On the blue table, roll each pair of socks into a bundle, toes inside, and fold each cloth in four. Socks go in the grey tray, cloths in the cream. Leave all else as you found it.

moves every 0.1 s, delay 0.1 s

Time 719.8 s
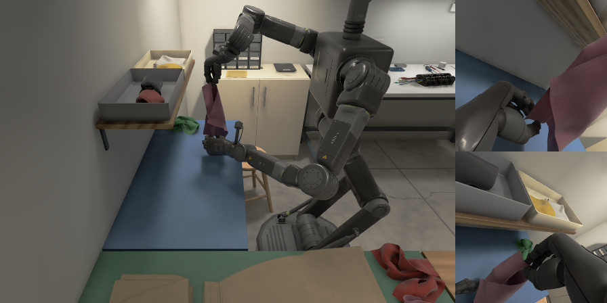C534 R485599521492599506423490563000t516543623i522556625m505553624r487550622l472552609e525549579 L484655512490527596599500510016t516468624i521438625m504436625r487437622l472435609e567635412

Lt499499500i500501500m500500501
Lt500495499i500503500m500501500
Lt500497500i500503500m500504500r500503500l500503500
Lt500498500i500501500m500502500
Lt500502501i501500500m500502500r500502500
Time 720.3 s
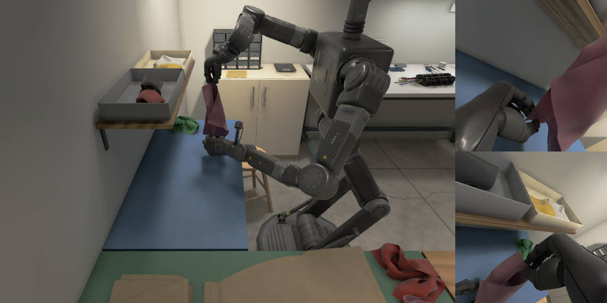C534 R485599521492599506423490563000t516543623i522556625m505553624r487550622l472552609e525549579 L484655512490527596599500510009t515464624i521442625m504439625r487440622l472438609e567635412

Lt500499500i500502500
Lt500494498i500504499m500502499r500502500l500502500
Lt500499500i500501500m500501500
Lt500497499i500501499m500502499
Lt500503501i500500501m500501500
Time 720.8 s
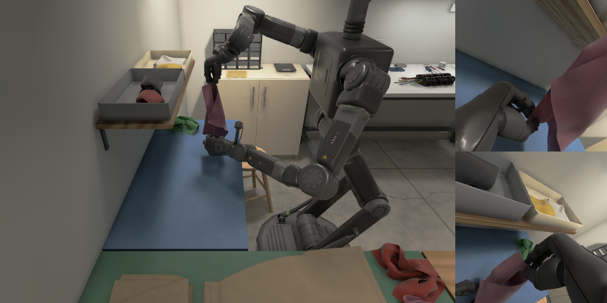C534 R485599521492599506423490563000t516543623i522556625m505553624r487550622l472552609e525549579 L484655512490527596599500510004t515462623i521444625m504441625r487442622l472441609e567635412

Lt500501500i500501500
Lt501495499i500503499m500501500
Lt500500501i500499500m500501500
Lt500499500i500501500
Lt500495498i500504499m500502499r500505500l500505500
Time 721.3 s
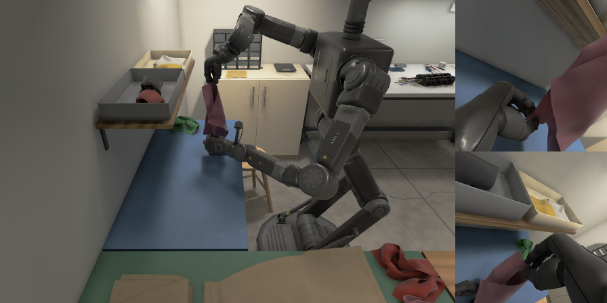C534 R485599521492599506423490563000t516543623i522556625m505553624r487550622l472552609e525549579 L484655512490527596599500510002t516461623i521445624m504443625r487443621l472441609e567635412

Lt501490496i500507498m500503499r500506500l500506500
Lt501490496i499506498
hold
hold
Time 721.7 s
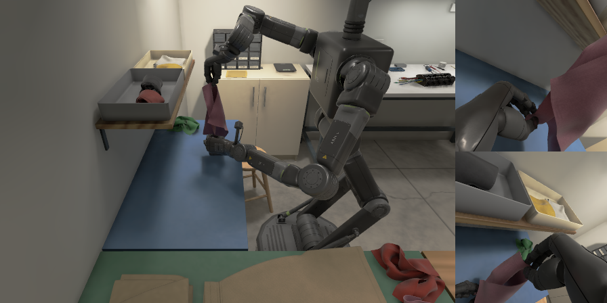C534 R485599521492599506423490563000t516543623i522556625m505553624r487550622l472552609e525549579 L484655512490527596599500510000t515459622i521446625m504445624r487448622l472446609e567635412

Li500507498
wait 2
Lt501491497
Lm500501499r500501500
Li499507497
L501497500499500500500m500502500l500501500
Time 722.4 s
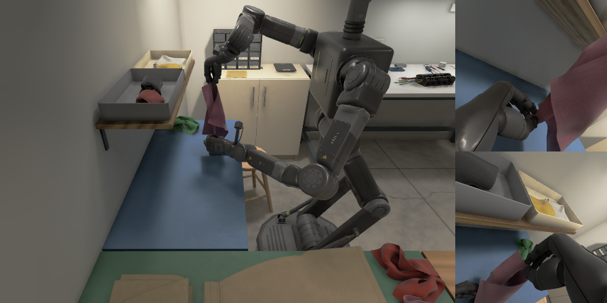C534 R485599521492599506423490563000t516543623i522556625m505553624r487550622l472552609e525549579 L484655512490527596599500510000t515458622i521446625m504445624r487449622l472447609e567635412

R501501501498497501500e502497505 L501490493496500500500
R501503502497493502500e505491512 L502481485492500500500e491478478
R502504503497491502500 L503476481489501500500e488469472
R502505503496490502500 L503474481489501500500i500508497e488466473
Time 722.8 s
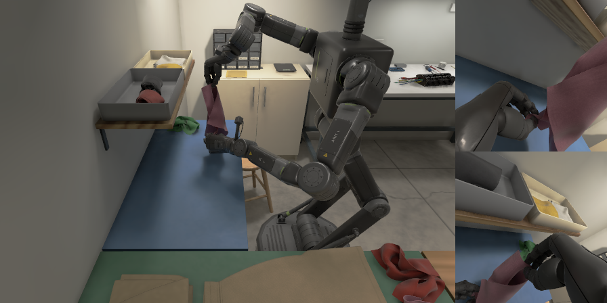C534 R484600521490599503419490558000t516543623i522556625m505553624r487550622l472552609e526547581 L485650507490534593599501510000t515458622i521446625m504446624r487450621l472448609e565631408

R502505503496490502500 L503475482489501500500e489466476
R501505503496490502500 L503476482489501500500e490465478
R501505503497490502500 L503476482489501500500e491464480
R501504503497491502500 L502475482490501500500e493465482
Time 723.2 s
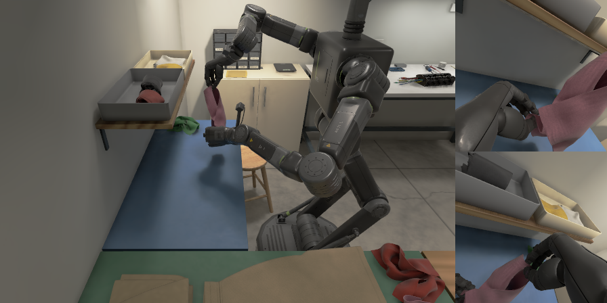C534 R484603522488599496412491546000t516543623i522556625m505553624r487550622l472552609e527549589 L486641499491549587600502509000t515458622i522446625m504446624r487450621l472448609e561617397

R502504503496491502500 L503475482490501500500e495465483
R502505503496491502500e504513519 L503476483489501500500
R501507504494491502500 L502475488488501500500
R501510504491491502500 L502474493487500500500
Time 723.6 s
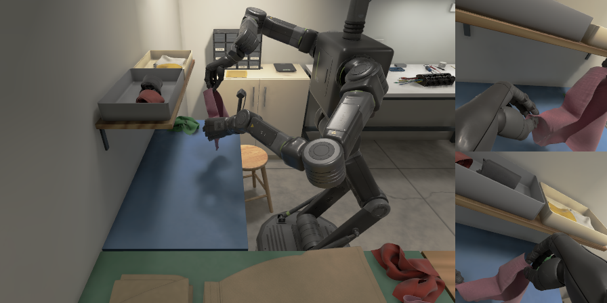C534 R485605522486599490407490535000t516543623i522556625m505553624r487550622l472552609e529553596 L486632491492561579600503508000t515458622i522446625m504446624r487450621l472448609e559602390

R501512504490491502500 L502474496487500501500
R501512504490492501500 L502475496487500501500
R501512504490492501500 L501475496487500501500
R501512503490491501500 L501474496486500501500
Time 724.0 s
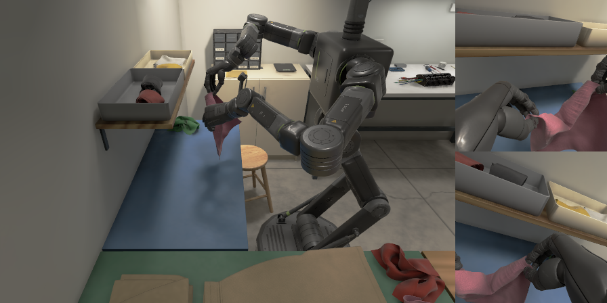C534 R484610523486596475403492524000t516543623i522556625m505553624r487550622l472552609e533560607 L487622487491575566600506507000t515458622i522446625m504446624r487450621l472448609e555592389

R500512503490492502500 L502475497486500500500
R501512503490492502500 L502475496487499500500
R501512504490492501500 L502475496487499501500
R500511504490491501500 L502475496487500501500e488476509
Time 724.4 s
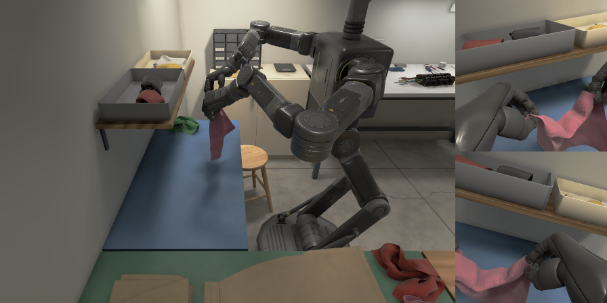C534 R485616523489590458401493511000t516543623i522556625m505553624r487550622l472552609e538568616 L487611484490587547599508507000t515458622i522446625m504446625r487450621l472448609e550584391

R500512503489491502500 L502475496487500500500
R501512503490492501500 L502475496487500500500
R501510502491495500500t500506498i499493498m500499500r500501500l500501500 L501479499489500500500
R500506500492497500500t500499500i499498499m499502500r500505500l500505500 L500482503492499500500
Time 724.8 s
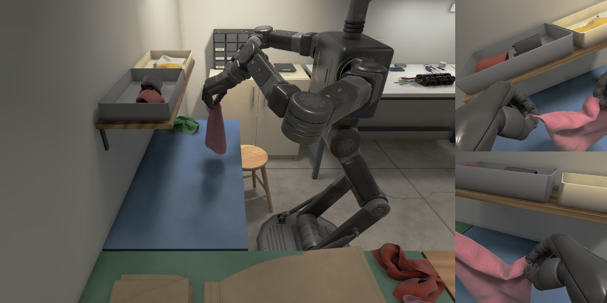C534 R485621524494582444400492500000t516543623i522556625m505553624r487550622l472552609e544575623 L487601482489595530599510505000t515458622i522446625m504446625r487450621l472448609e545574395

R500506499493498499500t499494502i499502500m499505501r500507500l501506500 L501484505493499500500
R501505499494498499500t499493502r500507500l500506500 L501484505493499500500
R501505499494498499500t500491502i500505500m500505501r500506500l500506500 L501485505493500500500
R501505500493498499500t500496500i500502500m500502500r500503500l500504500 L501485506493500500500
